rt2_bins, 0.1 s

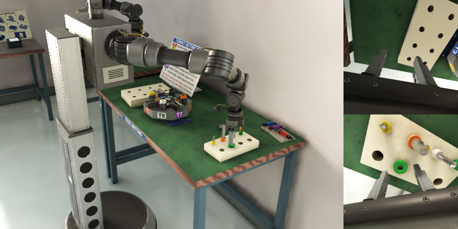R 459 -490 76, 0 0 -100, 78 62 0, 53. L 440 399 232, 0 0 -100, -3 -100 0, 58. Base. Camera -513 -1501 889, 48 75 -45, 84 -54 0

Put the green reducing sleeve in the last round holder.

0 128 128 123 128 128 128 133 128 128 128 128 128 128 120 128 128 128
